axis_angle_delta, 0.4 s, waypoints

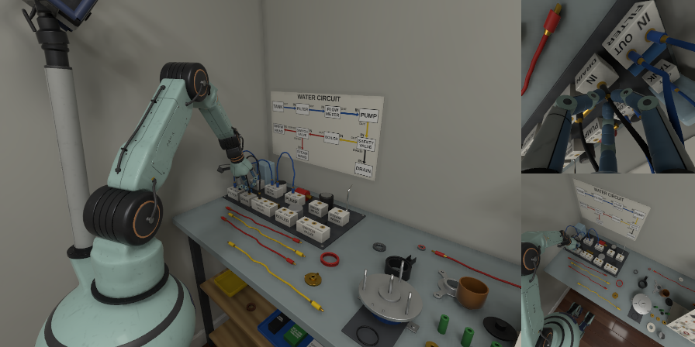R 539 265 90, 35 6 -93, 91 21 35, 10, tips 0 -14 147, 11 7 147, -11 7 147. Base. Camera -154 -593 590, 62 69 -38, 73 -68 -5

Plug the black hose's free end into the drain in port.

position: 0.0 0.0 0.0; rotation: -0.37 -0.93 -0.06 0.2; gripper: 0.4; thumb: 0.0 0.0 0.0; index: -0.1 -0.2 0.0; middle: 0.7 -0.4 0.0
base: 0.0 0.0 0.0
